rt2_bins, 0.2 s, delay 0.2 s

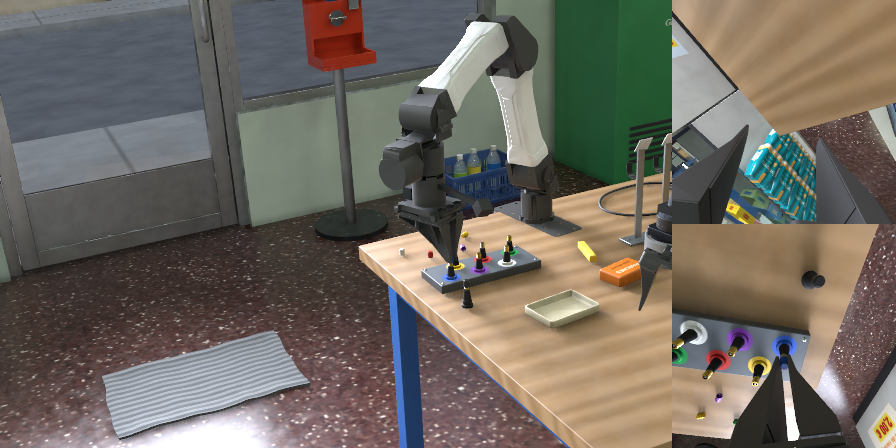R 370 -149 59, 0 -1 -100, 96 27 -1, 9. L 338 306 124, 45 -10 -89, -49 80 -34, 75. Camera 1158 1034 700, -41 -84 -37, -88 47 -9

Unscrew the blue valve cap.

0 128 128 128 130 128 217 241 128 128 128 128 128 128 0
